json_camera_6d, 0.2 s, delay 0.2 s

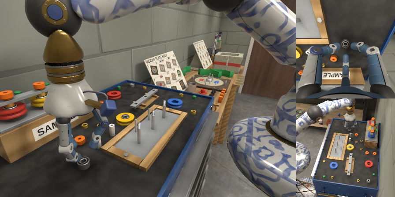R -142 102 358, -1 91 41, -87 20 -46, 31, tips 0 -24 146, 21 12 146, -20 12 146. Base. Camera 295, 1 -91 -41
{"arm": {"position": [-0.142, 0.102, 0.358], "rotation": [0.501, 0.359, -0.787, -0.865, 0.195, -0.462], "gripper": 0.031, "thumb": [0.000, -0.024, 0.146], "index": [0.021, 0.012, 0.146], "middle": [-0.020, 0.012, 0.146]}, "base": [0.000, 0.000, 0.000]}

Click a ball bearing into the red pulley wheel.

{"arm": {"position": [-0.142, 0.121, 0.366], "rotation": [0.502, 0.359, -0.787, -0.865, 0.196, -0.462], "gripper": 0.038, "thumb": [0.000, -0.027, 0.146], "index": [0.023, 0.013, 0.146], "middle": [-0.024, 0.014, 0.146]}, "base": [0.000, 0.000, 0.000]}
